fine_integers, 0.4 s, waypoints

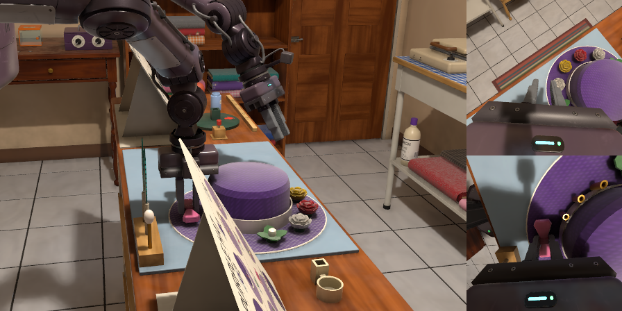R 422 110 37, 0 0 -100, 97 24 0, 19. L 611 294 133, 45 -22 -87, -45 -89 0, 24. Base. Camera 517 -929 546, -1 93 -36, 100 2 2
42187,11042,3711,19324,24702,-31,1878,61137,29436,13280,28455,-6818,7603,2390,0,0,0

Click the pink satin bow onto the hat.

42187,11042,2711,19359,24694,-25,948,61187,29486,13277,28458,-6821,7607,2390,27,-17,3
